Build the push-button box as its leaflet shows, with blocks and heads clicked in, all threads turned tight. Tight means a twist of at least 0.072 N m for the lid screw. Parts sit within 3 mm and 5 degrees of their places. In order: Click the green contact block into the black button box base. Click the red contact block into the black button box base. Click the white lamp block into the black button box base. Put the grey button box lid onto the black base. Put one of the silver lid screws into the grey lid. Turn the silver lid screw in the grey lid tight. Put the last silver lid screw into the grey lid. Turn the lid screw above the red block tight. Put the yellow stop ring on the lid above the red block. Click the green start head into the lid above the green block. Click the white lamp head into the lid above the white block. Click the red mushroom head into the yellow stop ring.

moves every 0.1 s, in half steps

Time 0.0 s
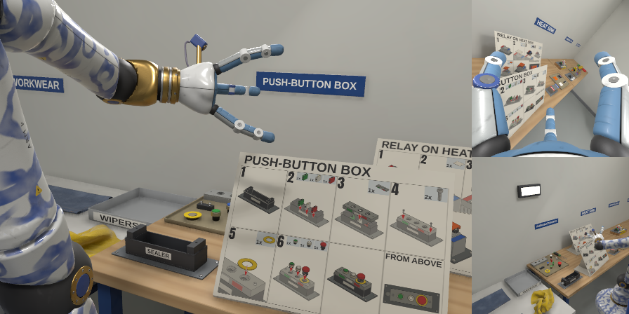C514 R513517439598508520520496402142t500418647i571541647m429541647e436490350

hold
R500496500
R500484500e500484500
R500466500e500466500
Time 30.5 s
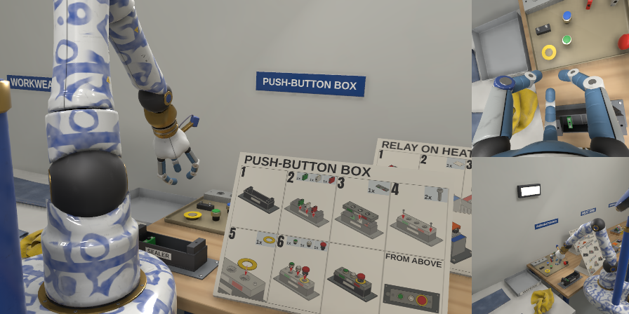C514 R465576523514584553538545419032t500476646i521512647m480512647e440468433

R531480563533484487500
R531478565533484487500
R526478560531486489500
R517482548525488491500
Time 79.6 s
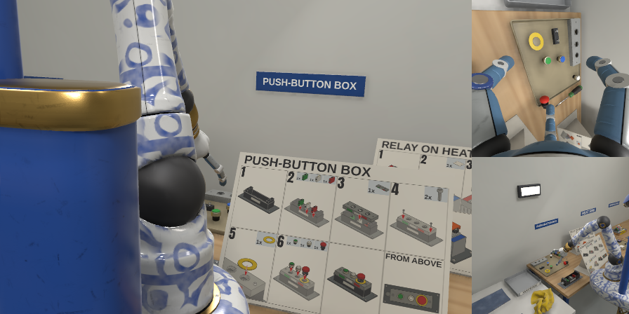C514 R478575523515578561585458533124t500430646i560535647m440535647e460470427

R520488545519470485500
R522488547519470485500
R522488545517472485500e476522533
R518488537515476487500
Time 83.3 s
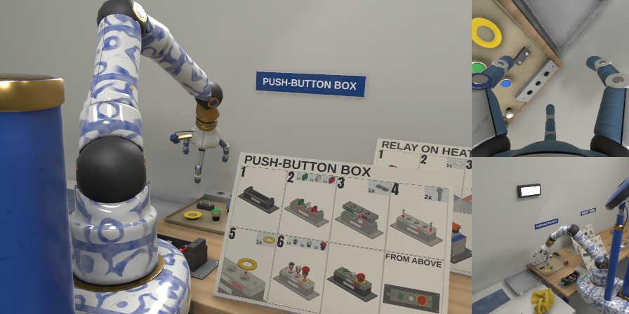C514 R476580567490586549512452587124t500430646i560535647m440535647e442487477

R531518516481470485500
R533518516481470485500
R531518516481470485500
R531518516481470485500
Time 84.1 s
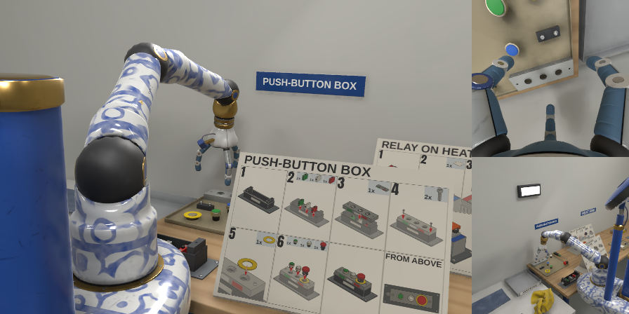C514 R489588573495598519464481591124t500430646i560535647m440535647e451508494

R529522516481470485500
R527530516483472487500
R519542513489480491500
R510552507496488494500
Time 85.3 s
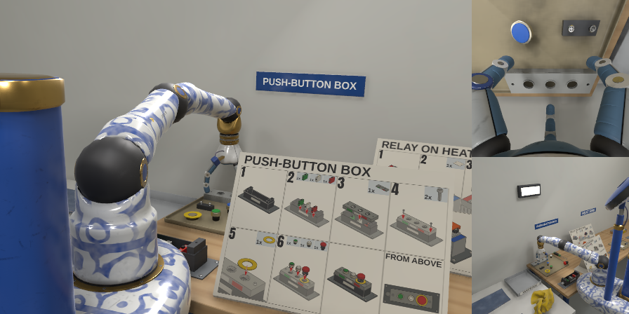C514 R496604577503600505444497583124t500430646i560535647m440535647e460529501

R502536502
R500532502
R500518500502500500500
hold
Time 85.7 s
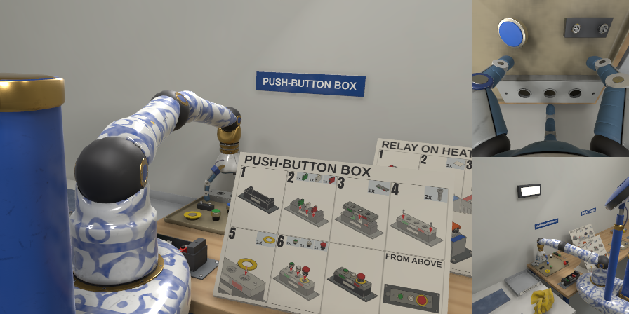C514 R496610577503600505444497583124t500430646i560535647m440535647e460532502

hold
hold
R500500498t500505500i498498500m503498500
R500500496498500500500t500510500i493495500m508496500
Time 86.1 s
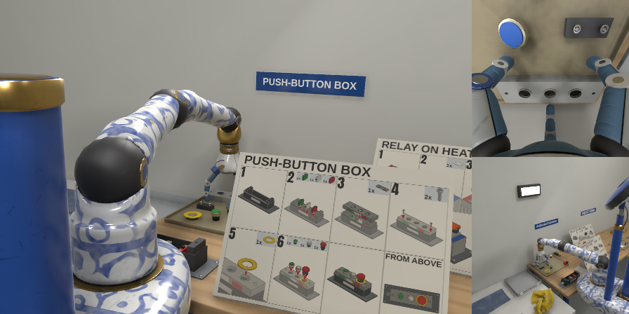C514 R496610577503600506444497583122t500431646i560535647m440534646e460532501

R498500496t500513500i490494500m511494500
R498500496i489494500m511494500
R498500494t500505500i495498500m499500500
R498500494t500503500i495497500
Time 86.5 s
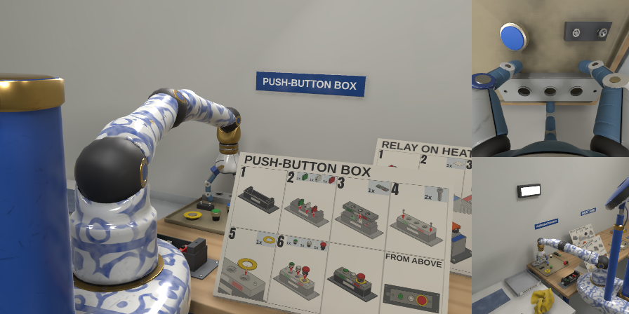C514 R495610576503600505444497583099t500443646i549528646m450529646e459531501

R498500494t500499500i499499500m502499500
R498500494t500497501i493496500m511494500
Rt500499500i498499500m502499500
R498500496t500501500m501499500
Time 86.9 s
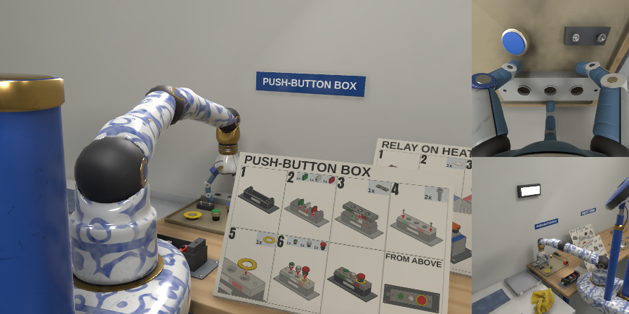C514 R495610575503600505444497583094t500442647i545526647m453528647e458530501

Rt500508500i493496500m507496500
R498502496t500513499i485491498m516491499
R500504498t500516499i481489497m520488498
R500506500t500498500i507504500m497502500
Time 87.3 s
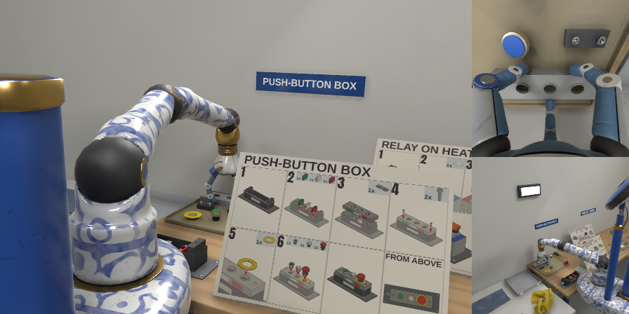C514 R495611575503600505444497583074t500454646i537519646m459523646e457529501

Rt500493500i511509501m494504500
R500506500t500491500i513511501m494504500
Rt500496500i506505500m497502500
Rt500499500i501500500
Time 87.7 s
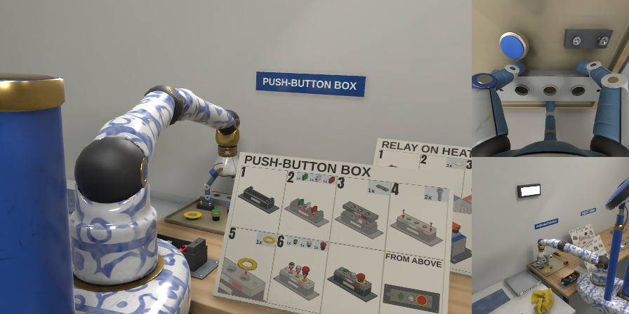C514 R495612575503600505444497583093t500446646i548528647m453527647e457530501

Rt500501500i498499500m501500500
hold
Rt500503500i498499500m502499500
Rt500505500i496497500m504497500
Rt500505500i496497500m504497500
Rt500505500i496497500m504497500
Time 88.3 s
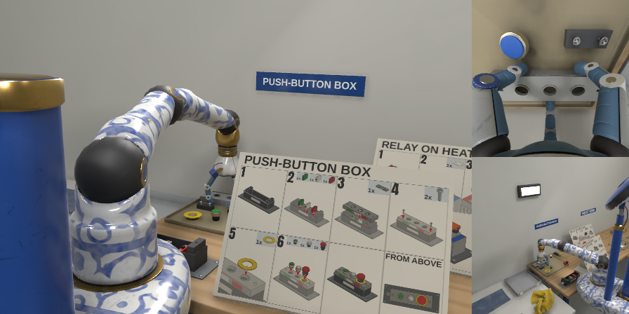C514 R495612575503600505444497583083t500451646i543525647m457525647e457530501

Rt500505500i496497500m504498500
Rt500505500i496498500m504498500
Rt500505500i496498500m500501500
Rt500505500i495498500
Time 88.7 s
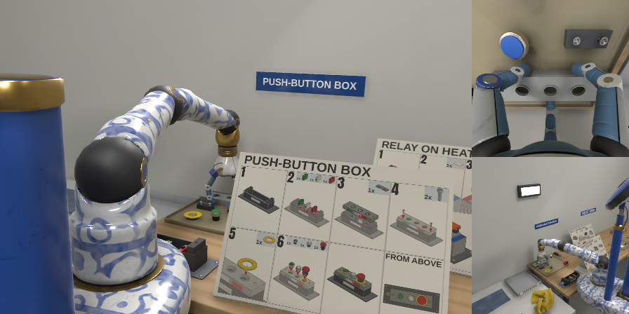C514 R495612575503600505444497583077t500455647i540523647m457525647e457530501

Rt500499500
Rt500498500i495498500m500499500
Ri495498500m500499500
Ri495498500
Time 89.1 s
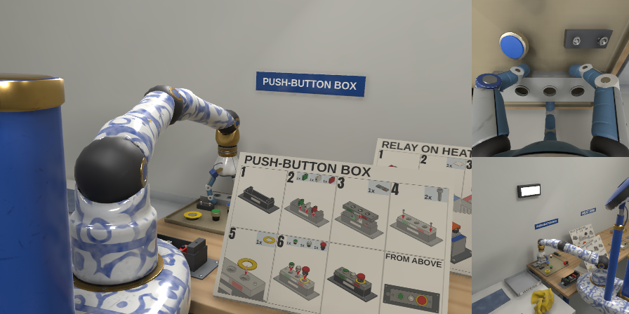C514 R495612575503600505444497583076t500454647i536521647m456525647e457530501

Rt500502500i497499499m503499500
Rt500508499i491495498m510495499
Rt500513498i485492496m517491498
Rt500513497i483491495m519490497
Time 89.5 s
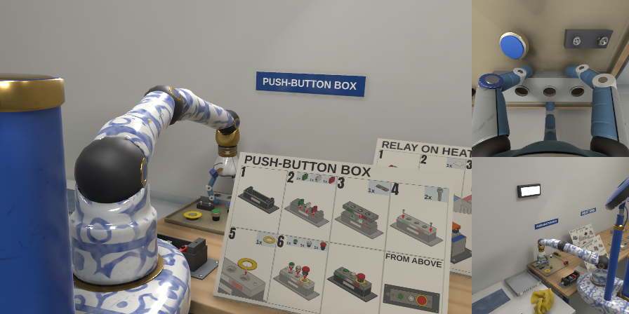C514 R495612575503600505444497583067t500460646i532516646m457524647e457530501

hold
Ri487497496m519490496
hold
Rt500506499i488500497m520489496
Rm519490497
R500494500
R500470500i487501497
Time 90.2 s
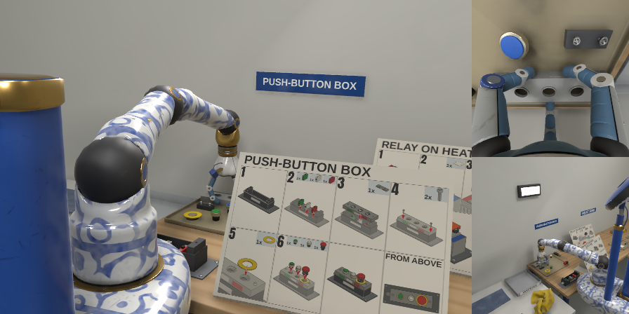C514 R495611575503600505444497583064t500463645i530513645m457524647e457530501

R500442498502502502500
R498422494506510506500
R495416488510518507500e489424477
R493434486515526509500i487501497
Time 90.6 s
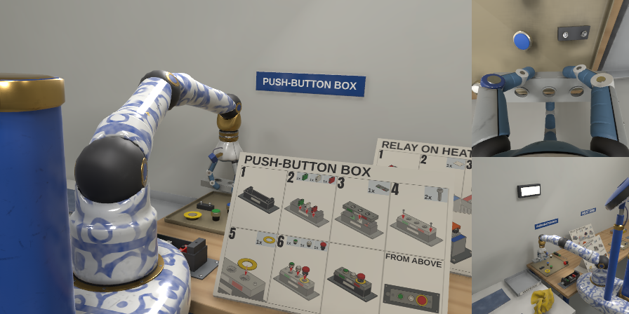C514 R494597574500600509450492586064t500463645i530513645m456525647e455519498

R493456484517530513500
R493470484519532513500
R493472482519530513500i487502497
R493472482517530511500
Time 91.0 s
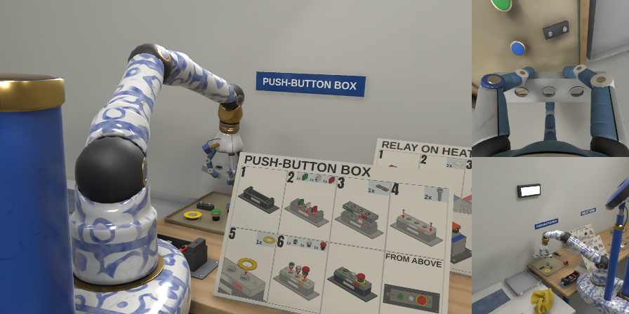C514 R493589571495597523471476593064t500463645i530514645m456524647e452505492

R491474482517530511500
R491474484517532511500
R491472482519532513500
R493472482519530513500i487502497
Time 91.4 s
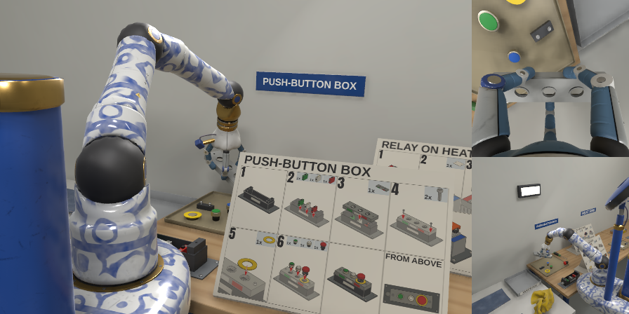C514 R491584568493593537496463593064t500464645i530514645m456524647e448495486

R493472484517530513500
R491472484517530511500
R491472484519530511500
R491472482519530513500t500505499
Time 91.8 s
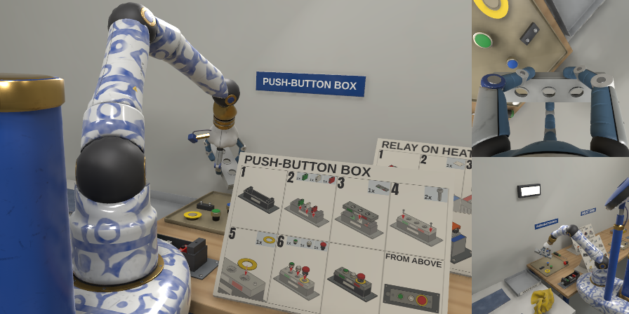C514 R489578565495586550519451585064t500464645i529515645m456524647e446487478

R493474484519532513500
R491474484517532511500
R489474485517530511500i487502497
R491472484519530513500m520491496
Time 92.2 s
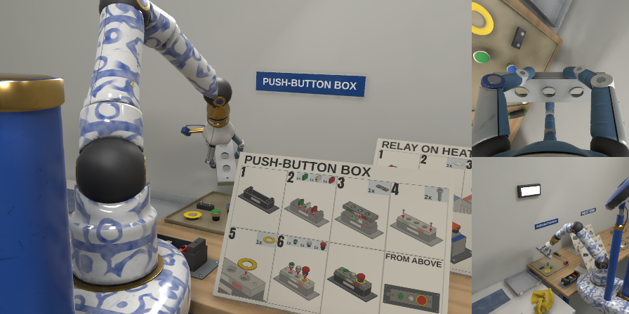C514 R487573562501579562542444571064t500464645i529515645m456524647e445479469

R491472484519530513500
R491472484519530511500t500504499
R489474485519530511500t500506499i490496497m520490497
R489474485519532513500
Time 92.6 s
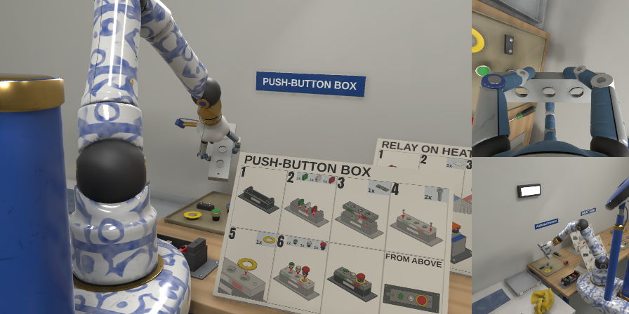C514 R486567559509570571561440552064t500464645i529515645m455525647e445474460

R489476485517530513500
R491480486515526509500t500506498i488498497
R495484490510520507500i488499497m519489497
R498490496506510504500
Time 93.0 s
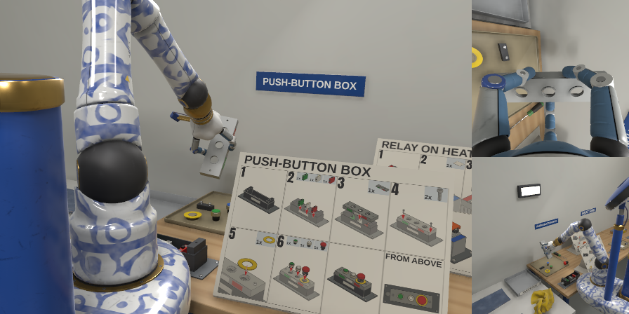C514 R484563556518563575573440533063t500464645i530513645m456525647e441471455

hold
R500498502502500500500i488500497
hold
Rm519489497
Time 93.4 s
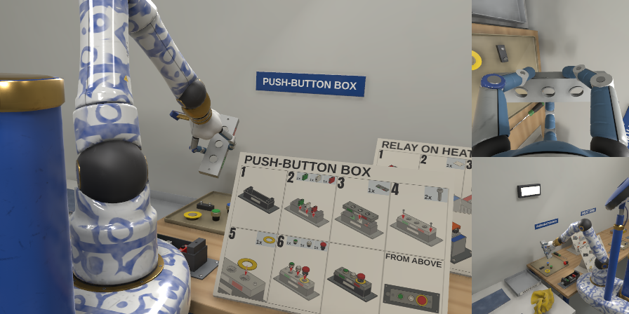C514 R484562556518562576574440531063t500464645i530513645m456524647e440471455

B499500500
B491501498
Ri488500497 B477503495
Ri488501497 B461506491
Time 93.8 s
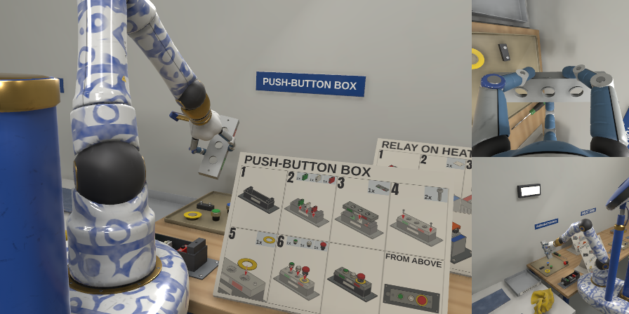C514 R484562553519562576574440530063t500464645i530513645m456524647e439471451

B450507489
B445508488
B448508489
B456507490
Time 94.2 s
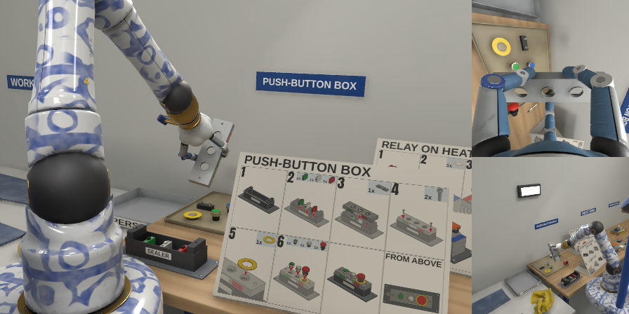C514 R480562531521562576575440528063t500464645i529513645m455524647e432471432

B469504493
B485502497
hold
hold
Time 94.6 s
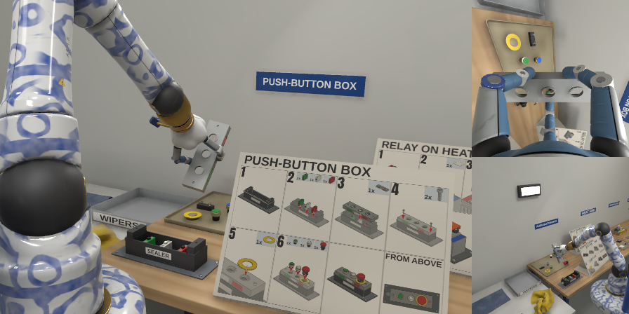C514 R478562523522562575576440527063t500464645i529513645m455524647e429471424

R500500500
hold
hold
hold
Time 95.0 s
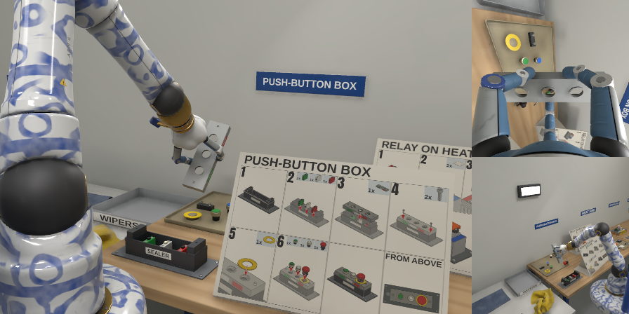C514 R478562523522562575576440527063t500464645i529513645m455524647e429471424

hold
R504502500498504500500i487501497
R510506499494512501500
R514510496490522503500
